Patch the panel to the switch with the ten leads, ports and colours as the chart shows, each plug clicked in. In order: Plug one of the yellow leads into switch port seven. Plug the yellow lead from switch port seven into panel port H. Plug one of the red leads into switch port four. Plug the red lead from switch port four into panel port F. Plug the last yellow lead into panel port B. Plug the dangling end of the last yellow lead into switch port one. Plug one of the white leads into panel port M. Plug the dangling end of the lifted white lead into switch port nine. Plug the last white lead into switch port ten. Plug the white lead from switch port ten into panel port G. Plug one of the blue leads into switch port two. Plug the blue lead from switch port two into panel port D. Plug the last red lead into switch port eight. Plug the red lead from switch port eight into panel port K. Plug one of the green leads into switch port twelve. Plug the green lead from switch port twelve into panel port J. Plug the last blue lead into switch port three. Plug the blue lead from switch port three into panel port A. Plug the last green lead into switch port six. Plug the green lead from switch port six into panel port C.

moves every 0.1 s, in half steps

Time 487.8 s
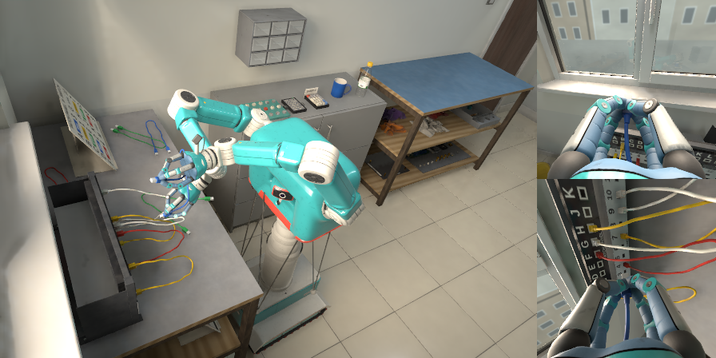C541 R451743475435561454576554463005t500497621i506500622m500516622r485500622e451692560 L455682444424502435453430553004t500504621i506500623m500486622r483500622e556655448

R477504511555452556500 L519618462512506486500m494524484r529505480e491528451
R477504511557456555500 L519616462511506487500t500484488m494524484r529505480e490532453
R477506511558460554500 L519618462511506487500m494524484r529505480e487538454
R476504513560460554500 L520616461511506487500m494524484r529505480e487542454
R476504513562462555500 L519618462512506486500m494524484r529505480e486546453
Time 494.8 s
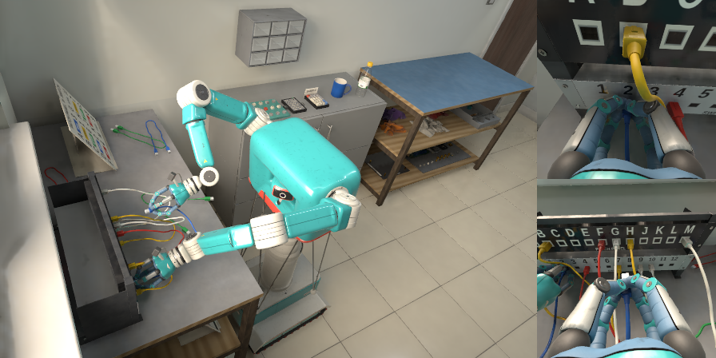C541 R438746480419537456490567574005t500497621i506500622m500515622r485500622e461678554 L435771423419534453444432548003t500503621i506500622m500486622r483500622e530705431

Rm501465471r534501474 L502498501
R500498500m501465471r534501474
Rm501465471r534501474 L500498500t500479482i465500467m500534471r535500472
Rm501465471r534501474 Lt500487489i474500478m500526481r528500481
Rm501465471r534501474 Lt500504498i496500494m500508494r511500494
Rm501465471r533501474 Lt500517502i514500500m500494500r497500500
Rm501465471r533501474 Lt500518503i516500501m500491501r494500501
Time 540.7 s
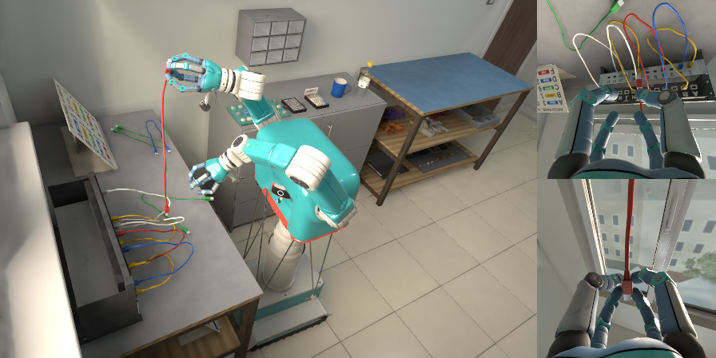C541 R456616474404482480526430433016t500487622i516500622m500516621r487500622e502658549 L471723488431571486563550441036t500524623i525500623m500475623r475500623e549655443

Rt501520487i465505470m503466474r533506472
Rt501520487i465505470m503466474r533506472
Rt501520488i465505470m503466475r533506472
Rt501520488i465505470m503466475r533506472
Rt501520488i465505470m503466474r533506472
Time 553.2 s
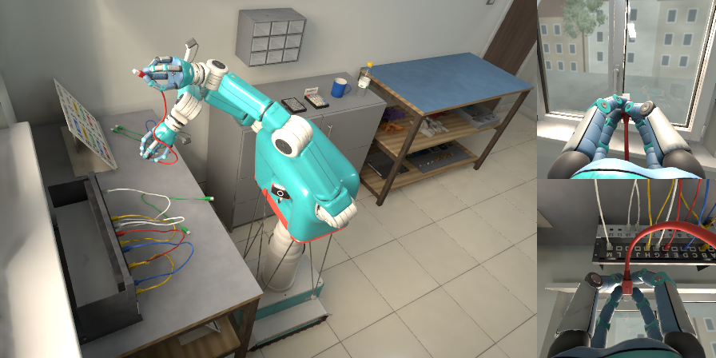C541 R431708501445576467490454412017t500486622i516500622m500516622r487500622e458686589 L439620479425474439471430565002t500500621i507500623m500484622r485500622e541656479

R501504498501500498500t500503499i493502497m501494498r506502497 L499482506490496497500m501535471r533499474
Rt500499500i501500500m500501500r499500500 Lm501535471r533499474
Rt500498500i502500500m500502500r498500500 L503498499499500502500m501535471r533499474
Rt500497499i503500499m500502499r497500499 Lm501535471r533499474
Rt500494500i505500500m500504500r493500500 Lm501535471r533499474
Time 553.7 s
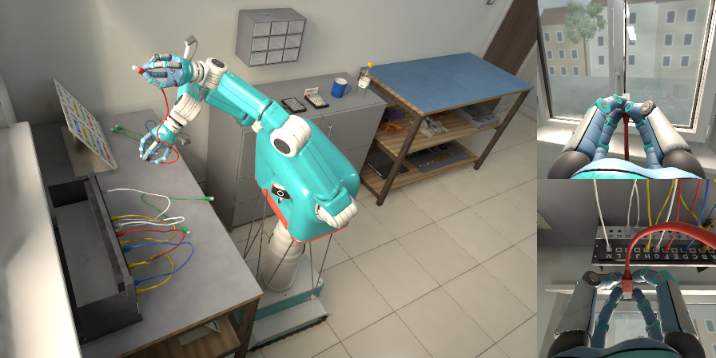C541 R431709501445577467489455411024t500483623i520500622m500520622r483500622e458687588 L439619480426473439470432567002t500500621i507500623m500484622r485500622e540657480

Rt500486500i513500500m500513500r485500500 Lm501535471r533499474
Ri513500501m500511501 Lm501535471r533499474
Rt500492500i507500501m500506501r491500501 Lm501535471r533499474
Rt500498500 Lm501535471r533499474
Ri499500500 Lm501535471r533499474
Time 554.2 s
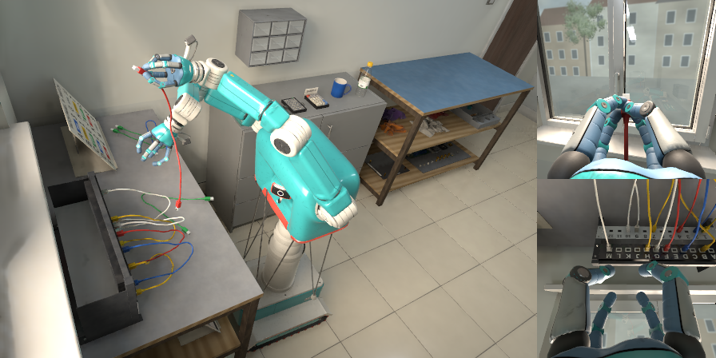C541 R431709501445577467489455412046t500470623i531500623m500529623r470500623e458687588 L439619480426472439470432567002t500500621i507500623m500484622r485500622e540657480

Lm501535471r533499474
Ri499500500 Lm501535471r533499474
Rm500501500 Lm501535471r533498474
Lm501536471r533498474
Lm501536471r533498474
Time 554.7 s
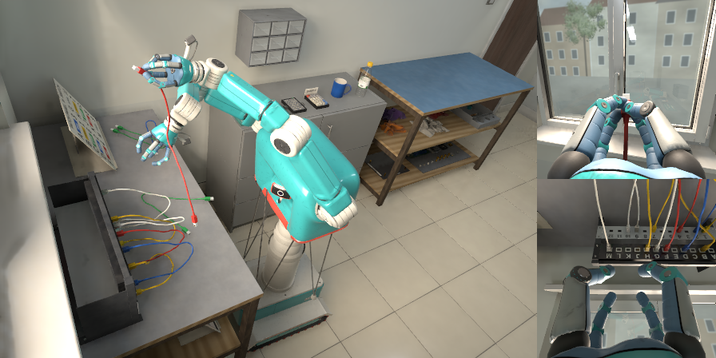C541 R431709501445577467489455412046t500470623i530500623m500530623r470500623e458687588 L439619480426472439470432567002t500500621i507500623m500484622r485500622e540657480

Lm502536471r533498474
Lm502536471r533498474
R505496503 Lm502536471r533498474
R518496509 Lm502536471r533498474
R530496521e505490522 Lm502536471r533498474
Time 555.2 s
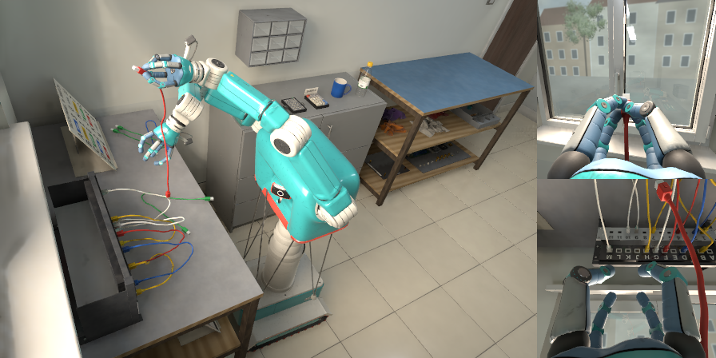C541 R433709502445577467489455412046t500470623i530500623m500530623r470500623e458686589 L439619480426473439470432567002t500500621i507500623m500484622r485500622e540657480

R530496533 Lm502536471r533498474
R523498543 Lm502536471r533498474
R506498555 Lm502536471r533498474
R493498564 Lm502536471r533498474
R488498568 Lm502536470r533498474
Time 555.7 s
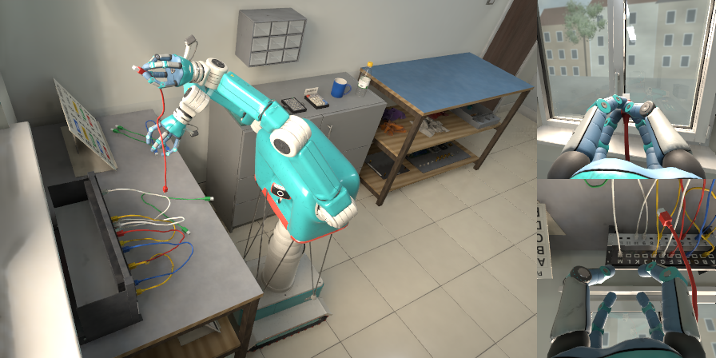C541 R435709516444576467489454412046t500470623i530500623m500530623r470500623e459686602 L439619480426472439470432567002t500500621i507500623m500484622r485500622e540657480

R489498562 Lm502536470r533498474
R492496547 Lm502536470r533498474
R493496532 Lm502536470r533498474
R496498516 Lm502536470r533498474
Lm502536470r533498474
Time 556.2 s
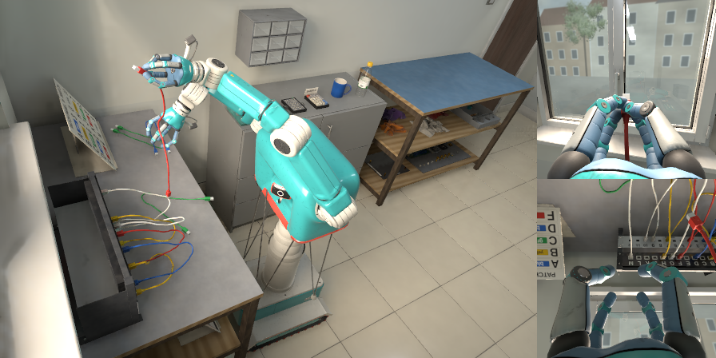C541 R433709525445577467489454412046t500470623i530500623m500530623r470500623e461688613 L439619480426472439470432567002t500500621i507500623m500484622r485500622e540657480

Lm502536470r533498474
Lm502536470r533498474
Lm502536470r533498474
Lm502536470r533498474
Lm502536470r533498474
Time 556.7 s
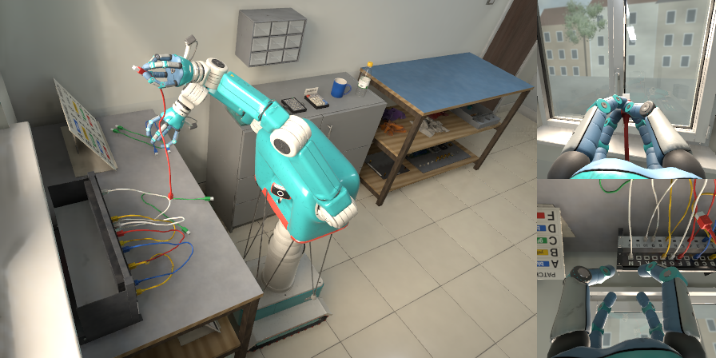C541 R433709525445577467489455412046t500470623i530500623m500530623r470500623e461688613 L439619480426472439470432567002t500500621i507500623m500484622r485500622e540657480

Lm502536470r533498474
Lm502536470r533498474
Lm502536470r533498474
Lm502536470r533498474
Lm502536470r533498474
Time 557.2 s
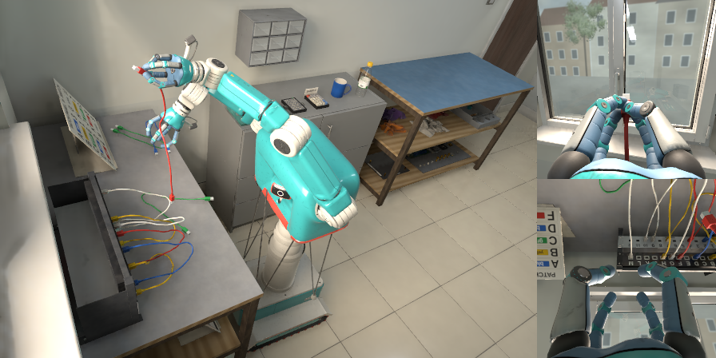C541 R433709525445577467489455412046t500470623i530500623m500530623r470500623e461688613 L439619480426472439470432567002t500500621i507500623m500484622r485500622e540657480

Lm502536470r533498474
Lm502536470r533497474
Lm502536470r533497474
Lm502536470r533497474
Lm502536470r533497474
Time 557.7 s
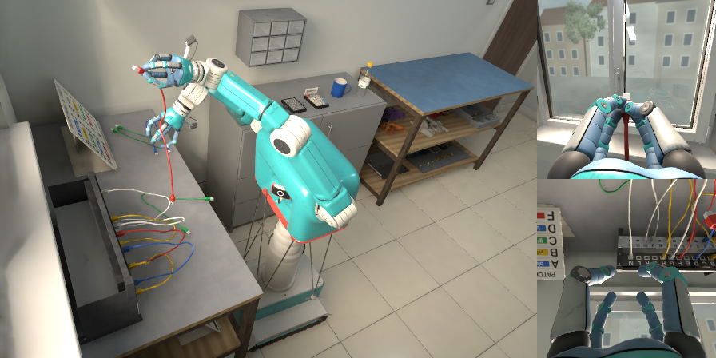C541 R433709525445577467489455412046t500470623i530500623m500530623r470500623e461688613 L439619480426472439470432567002t500500621i507500623m500484622r485500622e540657480

Lm502536470r533497474
Lm502536470r533497474
Lm503536470r533497474
Lm503536470r533497474
Lm503536470r533497474
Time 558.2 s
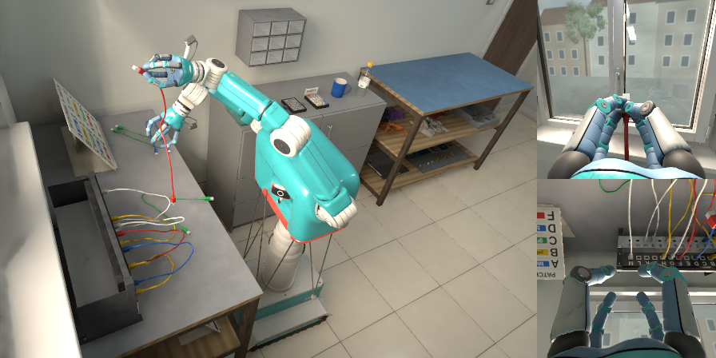C541 R433709525445577467489455412046t500470623i530500623m500530623r470500623e461688613 L439619480426472439470432567002t500500621i507500623m500484622r485500622e540657480

Lm503536470r533497474
Lm503536470r533497474
Lm503536470r533497474
Lm503536470r533497475
Lm503536470r533497475
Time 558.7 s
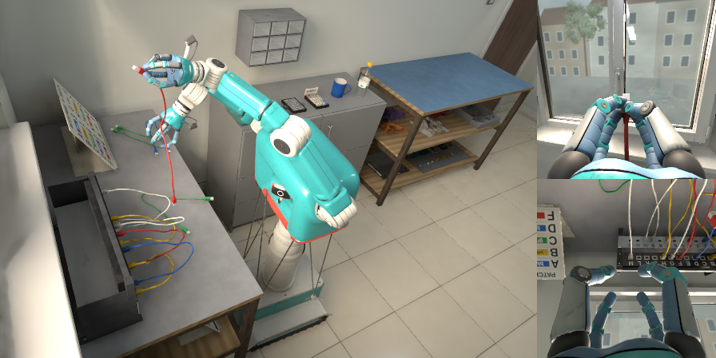C541 R433709525445577467489455412046t500470623i530500623m500530623r470500623e461688613 L439619480426472439470432567002t500500621i507500623m500484622r485500622e540657480

Lm503536470r533497475
Lm503536470r533497474
Lm503536470r533497474
Lm503536470r533497474
Lm503536470r533497475
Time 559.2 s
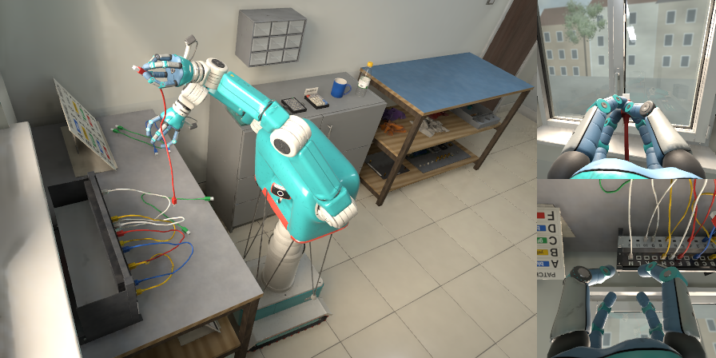C541 R433709525445577467489455412046t500470623i530500623m500530623r470500623e461688613 L439619480426472439470432567002t500500621i507500623m500484622r485500622e540657480

Lm503536470r533497475
Lm503536470r533497475
Lm503536470r533497475
Lm503536470r533497475
Lm503536470r533497475
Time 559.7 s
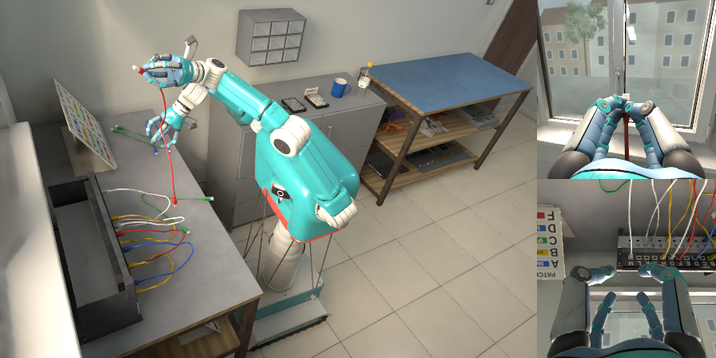C541 R433709525445577467489455412046t500470623i530500623m500530623r470500623e461688613 L439619480426472439470432567002t500500621i507500623m500484622r485500622e540657480

Lm503536470r533497475
Lm503536470r533497475
Lm503536470r533497475
Lm503536470r533497475
R511500496t500505500i495500500m500495500r505500500 Lm503536470r533496475
R522504487499498502500 Lm503536470r533496475
R543512472498494504500t500501500i498500500m500498500r503500500e497494483 Lm503536470r533496475
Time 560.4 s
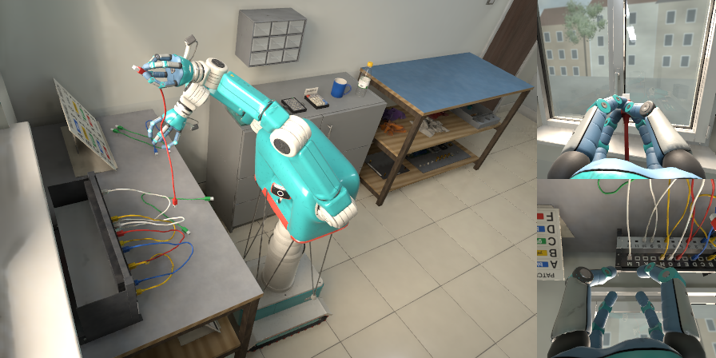C541 R435710524444576467490454412040t500474623i527500623m500527623r473500624e460688612 L439619480426472439470432567002t500500621i507500623m500484622r485500622e540657480

R570522454496490503500t500507498i489500496m500488496r512500496e495492469 Lm503536470r533496475
R589530442496488504500t500501500i499500500m500499500r502500500e493492452 Lm503536470r533496475
R600534434495486506500t500506498i492500497m500491497r509500497 Lm503536470r533496475
R599532431495486506500t500498501i503500502m500504501r496500501 Lm503536470r533496475
R588530430497488505500m500503501 Lm503536470r533496475
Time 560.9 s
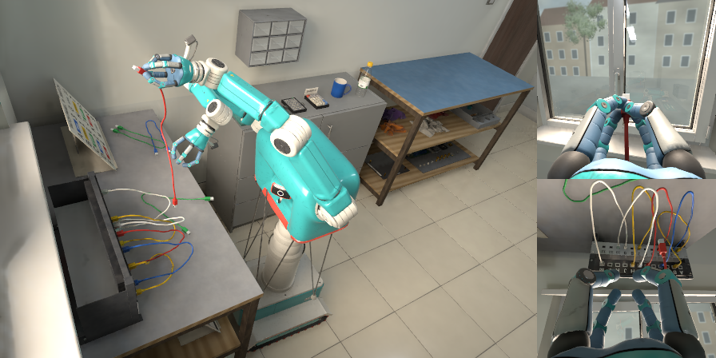C541 R458718508445572458502451413029t500478622i520500621m500520621r480500622e458686597 L439619480426472439470432567002t500500621i507500623m500484622r485500622e540657480

R564520429498492504500 Lm503536470r533496475
R535510426 Lm503536470r533496475
R514502436499498502500i501500500 Lm504536470r533496475
R504498455 Lm504536470r533496475
R502498474 Lm504536470r533496475
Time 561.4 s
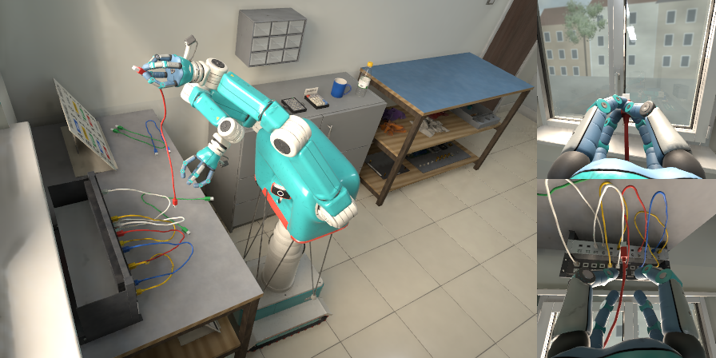C541 R467721491445571455507450413035t500476623i524500623m500524623r475500623e460686577 L439619480426473439470432567002t500500621i507500623m500484622r485500622e540657480

Lm504536470r533496475
Lm504536470r533496475
Lm504536470r533496475
Lm504536469r533496474
Lm504536469r533496474
Lm504536470r533496475
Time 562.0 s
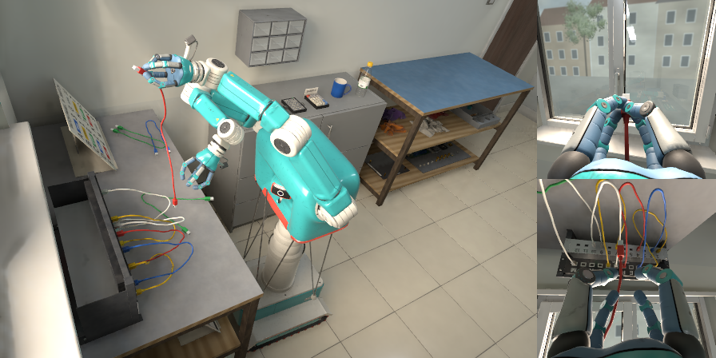C541 R467721489445571455507450414035t500476623i524500623m500524623r475500623e460686576 L439619480426472439470432567002t500500621i507500623m500484622r485500622e540657480

Lm504536470r533496475
Lm504536470r533496475
R501506503501500498500 Lm504536469r533496474
R504524506504500497500e497506501 Lm504536469r532496475
R507550513506502496500e495514497 Lm504536469r532496475
R509572518508504493500 Lm504536469r532496475
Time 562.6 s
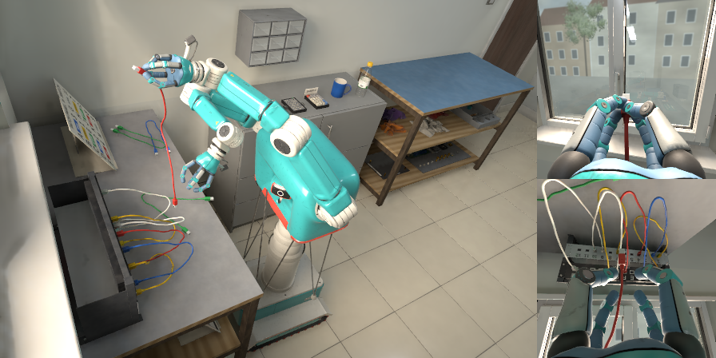C541 R468727491446573457505452412035t500476623i524500623m500524623r475500623e459688576 L439619480426472439470432567002t500500621i507500623m500484622r485500622e540657480

R509574518508504493500 Lm504536469r532496475
R506554514507504495500 Lm504536469r532496475
R507530508 Lm504536469r532496475
R504510504503500499500 Lm504536469r532496475
Lm504536469r532496475
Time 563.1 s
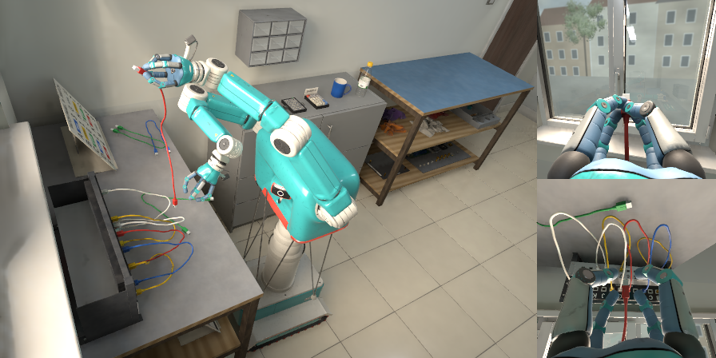C541 R469740494448577462501457410035t500476623i524500623m500524623r475500623e457694575 L439619480426472439470432567002t500500621i507500623m500484622r485500622e540657480

Lm504536469r532496475
Lm504536469r532496475
Lm504536469r532496475
Lm504536469r532496475
Lm504536469r532496475
Lm504536469r532496475
R495498497500498500500 Lm504536469r532496475
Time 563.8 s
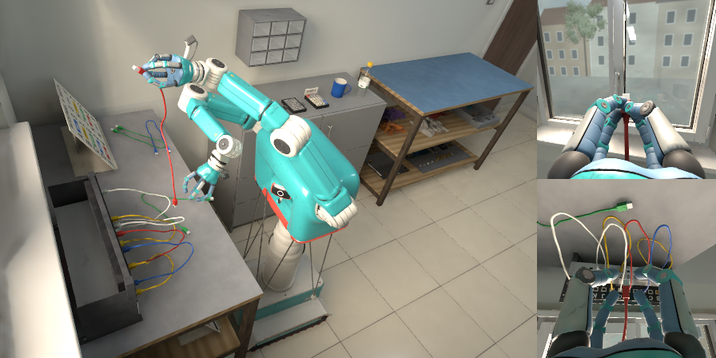C541 R469740494449577462502457410035t500476623i524500623m500524623r475500623e457694575 L439619480426472439470432567002t500500621i507500623m500484622r485500622e540657480

R483498489500492500500 Lm504536468r532496475
R472500484501488498500 Lm504536468r532495475
R465500480501488498500 Lm504536468r532495475
R469500478500492500500 Lm504536468r532495475
R475500479500496500500 Lm504536468r532495475
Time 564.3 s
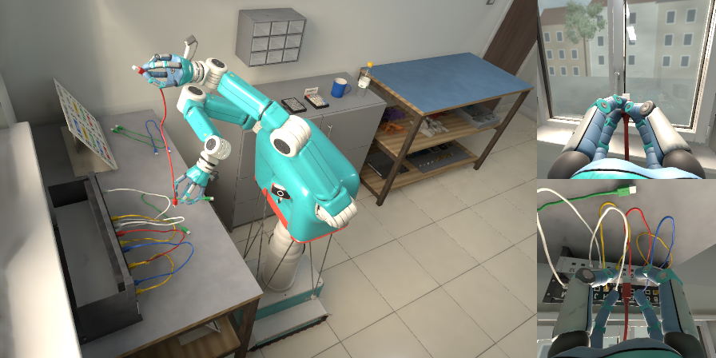C541 R461741489453578459509457410035t500476623i524500623m500524623r475500623e456697577 L439619480426472439470432567002t500500621i507500623m500484622r485500622e540657480

R482498482t500505500i495500500m500496500r504500500 Lm504536468r532495475
R487496487 Lm504536468r532495475
R491496491t500505500i495500500m500495500 Lm504536468r532495475
R496494496t500505500i495500500m500495500r504500500 Lm504536468r532495475
R499494497t500505500i495500500m500495500r504500500 Lm504537468r532495475
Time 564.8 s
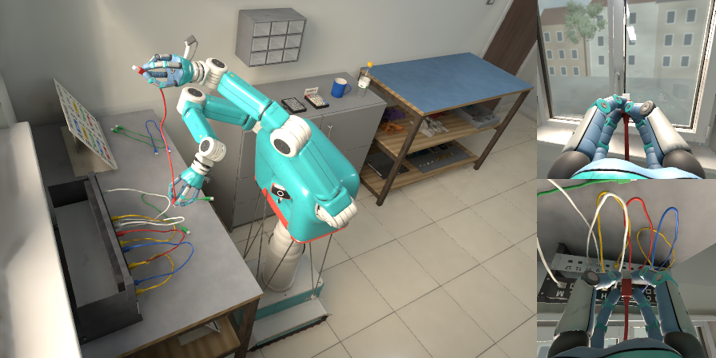C541 R458741486453578459509457410023t500482623i518500623m500519623r480500623e456698575 L439619480426472439470432567002t500500621i507500623m500484622r485500622e540657480

R501494498t500505500i495500500m500495500r504500500 Lm504537468r532495475
R501494498t500505500i495500500m500495500r504500500 Lm504536469r532495476
Rt500505500i495500500m500501500r499500500 Lm504536469r532495476
Rt500505500i495500500m500501500r499500500 Lm504537468r532495476
Rt500505500i494500500 Lm504537468r532495476
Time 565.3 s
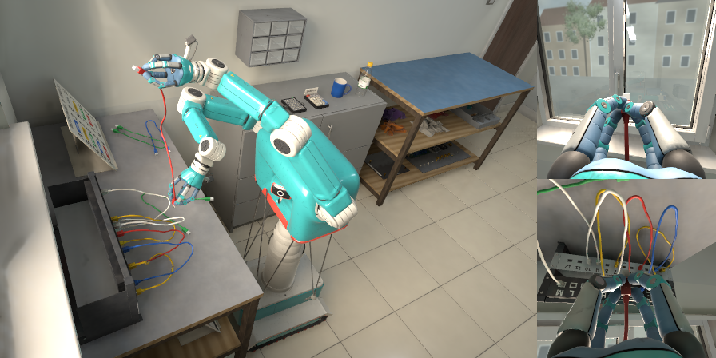C541 R457740485453578458509457410015t500490623i512500624m500518624r480500623e456697575 L439619480426472439470432567002t500499621i507500623m500484622r485500622e540657480

Rt500505500i494500500 Lm504537468r532495476
Rt500505500i494500500 Lm504536469r532495476
Rt500505500i494500500 Lm504536469r532495476
Rt500506496i490500494m500490495r510500496 Lm504536469r532495476
Rt500514490i479500484m500478488r522500489 Lm504536469r532495476
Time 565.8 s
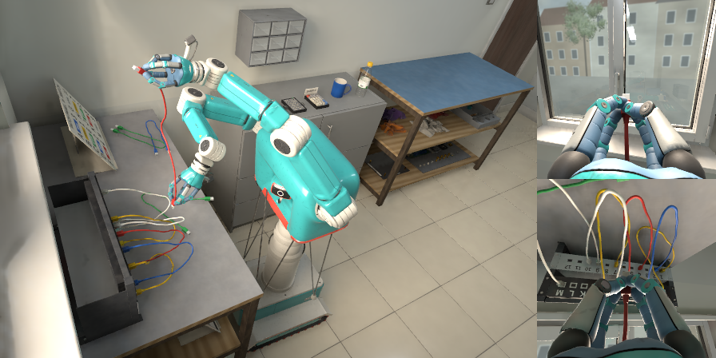C541 R457740485453578458509457410008t500494623i507500624m500515622r483500623e456697575 L439619480426472439470432567002t500499620i507500623m500484622r485500622e540657480

Rt500512491i480500485r520500490 Lm504536469r532495476
Rt500514490i478500484m500479488r521500488 Lm504536469r532495476
Rt500515489i475500481m500476485r525500485 Lm504537468r532495476
Rt500517487i473500478m500474482r527500482 Lm504537468r532495476
Lm504537468r532495476
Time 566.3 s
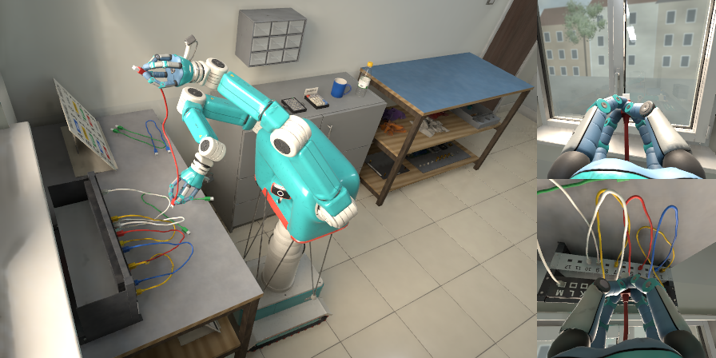C541 R457740485453578458509457410004t500497621i506500623m500514622r483500622e456697575 L439619480426472439470432567002t500499621i507500623m500484622r485500622e540657480

Ri472500477m500473481r528500482 Lm504537468r532495476
Rt500517488i472500476m500472480r529500481 Lm504537468r532495476
Rt500517487i471500475r529500480 Lm504537468r532495476
Rm500471478r530500479 Lm504537468r532495476
Ri470500474 Lm504537468r532495476
Rt500518486i470500473m500470477r531500478 Lm504537468r532495476
Lm504537468r532495476
Rt500519485i469500472m500469476r531500477 Lm504537468r532495476
Rr532500477 Lm504536468r532495476
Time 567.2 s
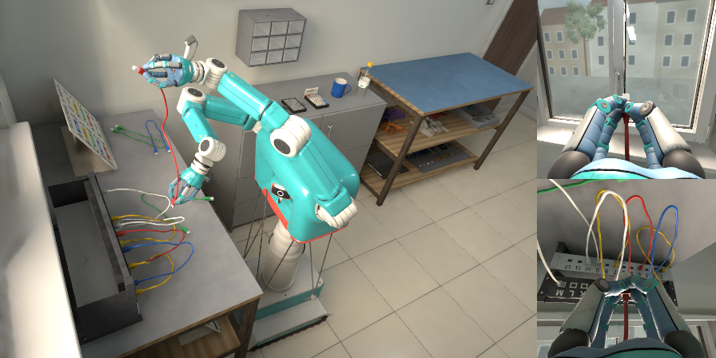C541 R457740485453578458509457410003t500497621i506500623m500514622r483500622e456697575 L439619480426472439470432567001t500499621i507500623m500485622r485500622e540657480

R501498503500498500500t500520484i468500470m500468474r533500475 Lm504536468r532495476
R497498505504492504500i467500469m500467474 Lm504536468r532495476
R490498511510484512500t500520483i467500468m500467473r534500474 Lm504536469r532495476
R479500521517470524500m500466472r534500473e498488526 Lm504536469r532495476
R469502531526456533500t500521482i466500466m500466471r535500472e499482538 Lm504535470r532495476
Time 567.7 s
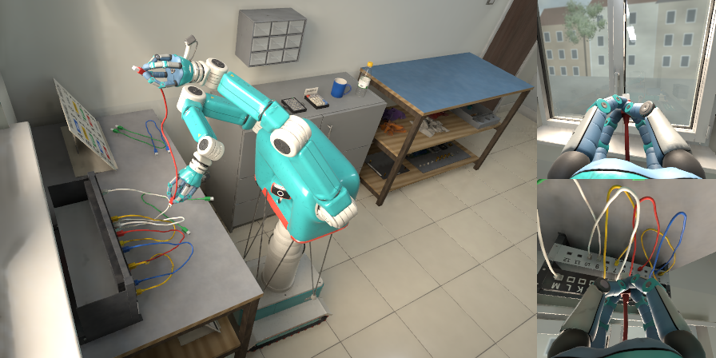C541 R455741488451576458524466409003t500497620i506500622m500514622r483500622e456696578 L439619480426472439470432567001t500499620i507500623m500484622r485500622e540657480

R462502537533448541500i466500467r535500473 Lm504535470r532495476
R456504539538442546500 Lm504536470r532495476
R456504539540442545500 Lm505536470r532495476
R458504539540446545500 Lm505536470r532495476
R474500525527466531500 Lm505536469r532495476
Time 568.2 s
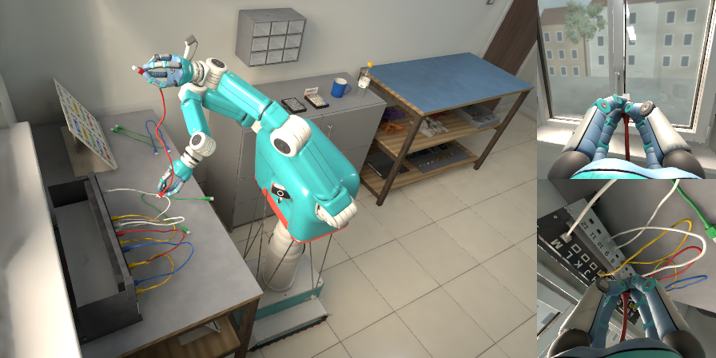C541 R443742498444570456572514432003t500498620i506500622m500514622r483500622e456693591 L439619480426472439470432567001t500499620i507500623m500484622r485500622e540657480

L501496503m505536469r532495476e488508487
R502496501502498501500 Lm505536469r532495476e481514479
Lm505536470r532495476e481516479
R502498501500500500500 Lm505536469r532495476e485514481
Lm505536469r532495476e484514483
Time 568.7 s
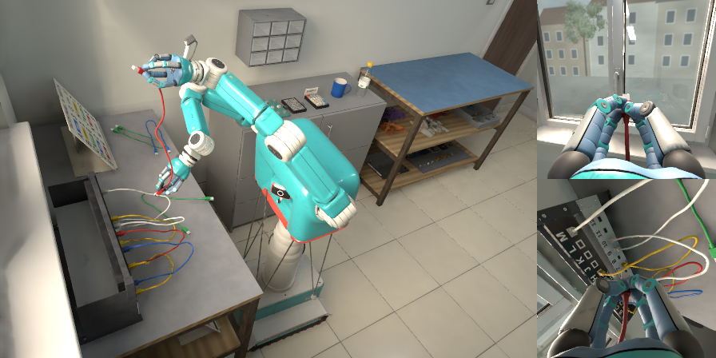C541 R441742499443569456575521437003t500498620i506500622m500514622r483500622e456692592 L439619480426473439470432567001t500499620i507500623m500484622r485500622e536660476

Lm505536469r532495476e484516483
R495500506507492508500 L501514503501500498500m505536469r532495476e484518479
R476502522525472526500 L496556507504502493500m505536469r532495476
R462502537539454542500 L490596511507504490500m505536469r532495476
R457502541544448546500 L487614512508504488500m505536469r532495476
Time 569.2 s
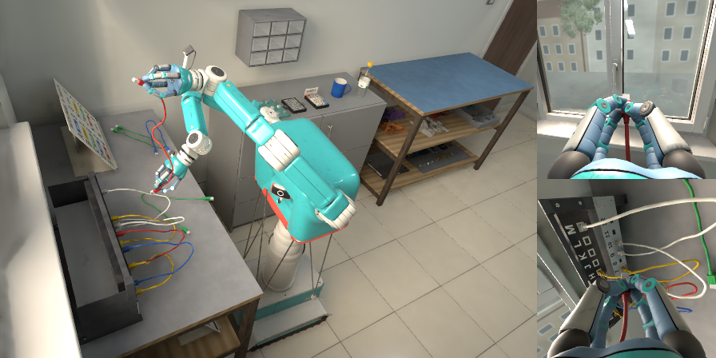C541 R437743503440566455579543457003t500498620i506500622m500514622r483500622e456691597 L438631481424478439468431565001t500499620i507500623m500484622r485500622e532664469

R455504540547448548500e510484538 L487624513509504487500m505536469r532495476
R455504540549450549500e512482535 L488624514510504485500m505536469r532495476
R458502539549452549500 L489622513509504487500m505536470r532495476
R457502541551454550500 L487624513511506487500m505536470r532495476
R455504540554456549500 L487624513512506486500m505536469r532495476
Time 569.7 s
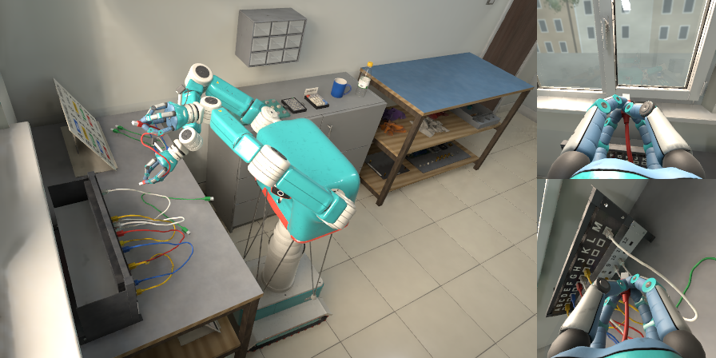C541 R424745514432557454555581520003t500498620i506500622m500514622r483500622e459688606 L434666485419492442463430561001t500499620i507500623m500484622r485500622e525673461

R456504539554456549500 L487622512510504485500m505536469r532495476
R459502538552458548500 L487622513509504487500m505536469r532495476
R462502535545466540500 L487622513509504487500m505536470r532495476
R471500526537474534500 L487624512510504485500m505536470r532495476
R482500518524482523500 L487622512510504485500m505536469r532495476
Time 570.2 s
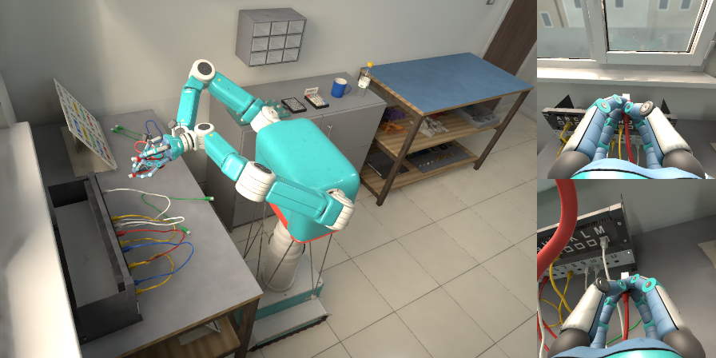C541 R413746523427549453506574567003t500498620i506500622m500514622r483500622e461686612 L430701488417509445456430556001t500499620i507500623m500484622r485500622e517687459

R490498511514490512500 L488622514509504487500m505536469r532495476
R497496505506496505500 L488622514511504487500m505536469r532495476
L487622512511506487500m505536469r532495476
R502498501 L486624511509506487500m505536470r532495476
L486620511509504487500m505536469r532495476
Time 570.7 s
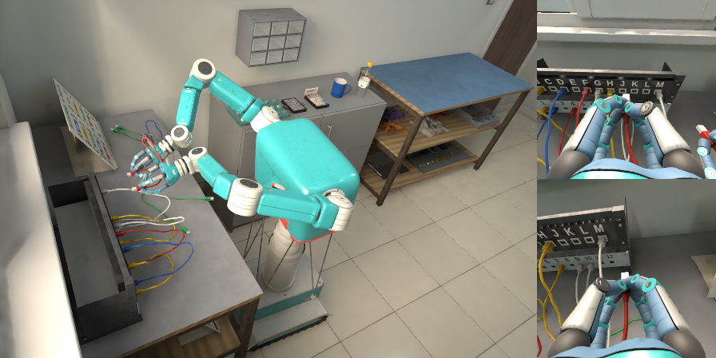C541 R412746524426548453499569572003t500498620i506500622m500514622r483500622e462686613 L426735491416524451449431552001t500499620i507500623m500484622r485500622e512705460

L488610505508504488500m500535472r534500472
L491594496507504490500
L492574480506504492500
L494554468505502494500
L496534453
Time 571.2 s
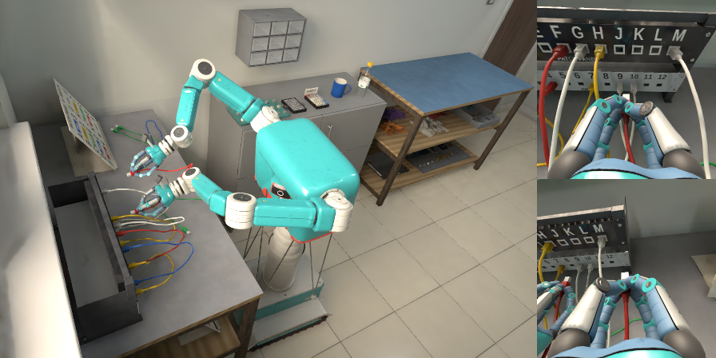C541 R411746524426548453499569572003t500498620i506500622m500514622r483500622e462686613 L423760488418534455445433549001t500499620i507500623m500484622r485500622e510718459

L499518444
L500510442500502500500
L498512445
L493520461
L488526474
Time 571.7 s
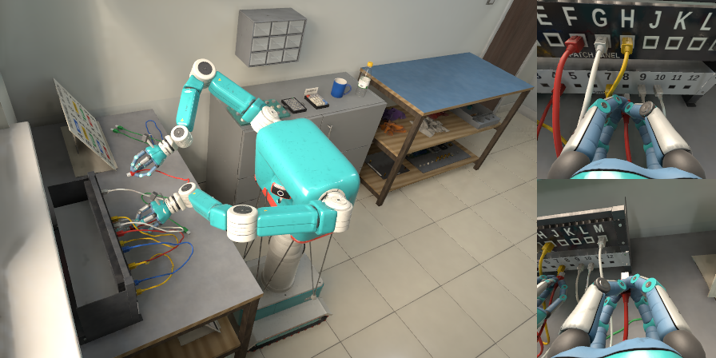C541 R412746524426548452499569572003t500498620i506500622m500514622r483500622e462686613 L422766474417535456445433550001t500499620i507500623m500484622r485500622e512720449

L487528485
L491520491
L496508498
hold
L502498501
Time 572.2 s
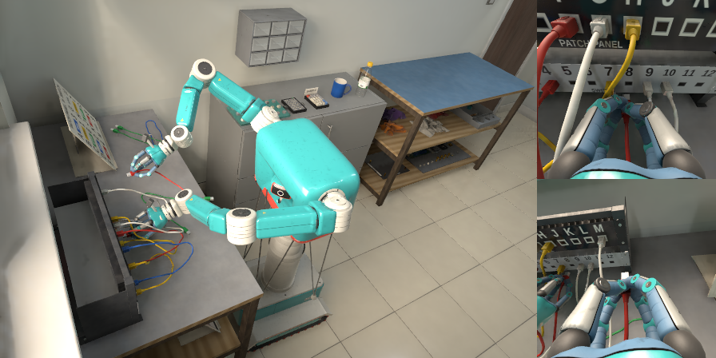C541 R411746524426548453499569572003t500498620i506500622m500514622r483500622e462686613 L420770472417535455445433550001t500499620i507500623m500484622r485500622e512724449

hold
hold
Rm500465470r534500474
hold
hold
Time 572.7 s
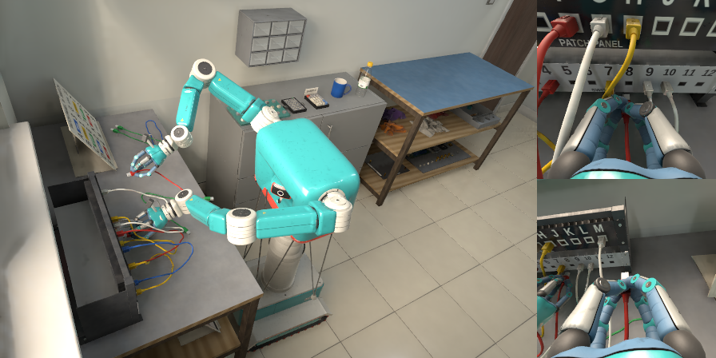C541 R411746524426548453499569572003t500498620i506500622m500514622r483500622e462686613 L420771472418535455445433550001t500499620i507500623m500484622r485500622e512724449

hold
hold
hold
hold
hold
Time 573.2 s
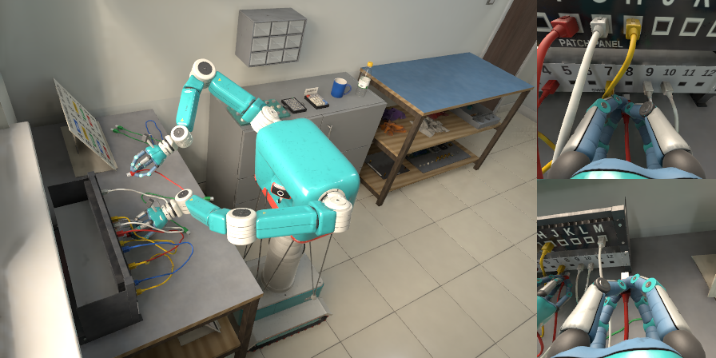C541 R411746524426548453499569572003t500498620i506500622m500514622r483500622e462686613 L420771472418535455445433550001t500499620i507500623m500484622r485500622e512724449

hold
hold
L492496498494500499500
L483496498490500497500
L479496496490500497500
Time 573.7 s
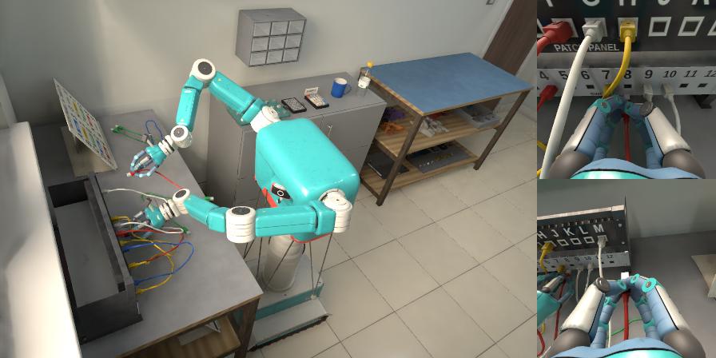C541 R411746524426548453499569572003t500498620i506500622m500514622r483500622e462686613 L417771472418534454444436553001t500499620i507500623m500484622r485500622e512724451

L480496495492500498500
L483494494
L488496496
L495496497
hold
